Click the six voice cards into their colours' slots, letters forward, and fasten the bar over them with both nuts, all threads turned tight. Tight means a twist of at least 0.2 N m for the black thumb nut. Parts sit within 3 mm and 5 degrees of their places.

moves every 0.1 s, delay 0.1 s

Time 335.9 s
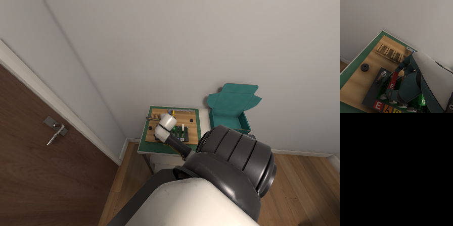C549 R480662361479598501505501600031t515513623i515573624m506545563r490543556l478542551e543630278 E453549

R499496498t500494500i500509500m500499503r500499502l500499501
R499493499t500496501i500509501m500500506r500498504l501497503
R499483500500500499500t500500501i500505501m500500506r500499503l500499504
R500473504500500498500m500500506r500499506l500499503
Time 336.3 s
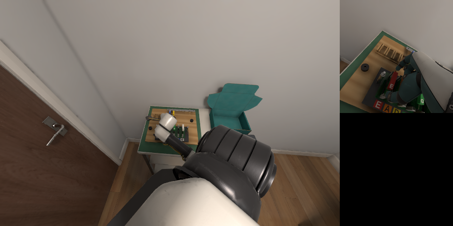C549 R480661361479598500505501600041t515508624i514583625m506544567r490541559l478540553e543630278 E453549

R504473514500500494500m500499505r500499505l500501504
R508480525500500490500m500500504r500499505l501499504
R511489534500500485500l501499504
R513495539500500483500m500500501
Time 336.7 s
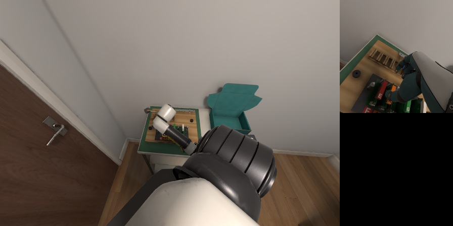C549 R484651370493600500505500600039t515510624i514583625m506544574r490540565l479539559e540628291 E453549

R513498540500500482500
R513499539500500482500
R513502537501500484500
R512506533501501487500
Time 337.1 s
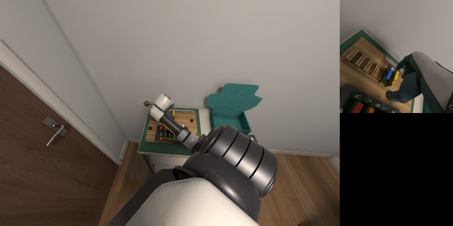C549 R491651387518598500505499600039t515510624i514583625m506543574r490540566l479539560e531625303 E453549

R508513522501500491500
R504517512501500495500
R502512503
hold
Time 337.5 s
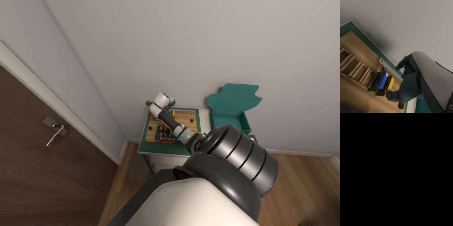C549 R494657394526597500506498600039t515510624i514583625m506543574r490540566l479539560e527624305 E453549

hold
hold
R499508499
R499518499500499500500
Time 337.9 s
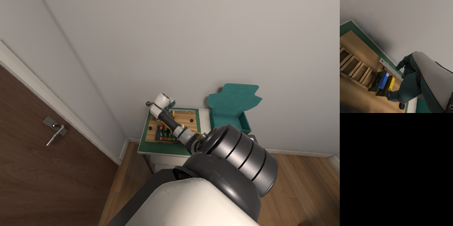C549 R494658394526597501506498600039t515510624i514583625m506543574r490540566l479539560e527624305 E453549

R500521499
R500517499
R499509499
R499502499
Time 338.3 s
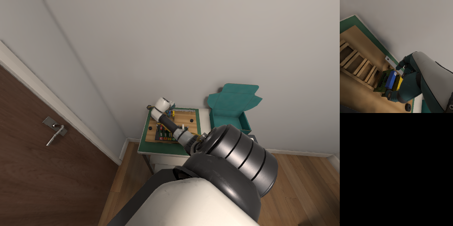C549 R494666394526597501505498600039t515510624i514583625m506543574r490540566l479539560e526625303 E453549

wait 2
R500499499t500504500i500495500
hold
Rt500504500i500495500
Rt500504500i501495500
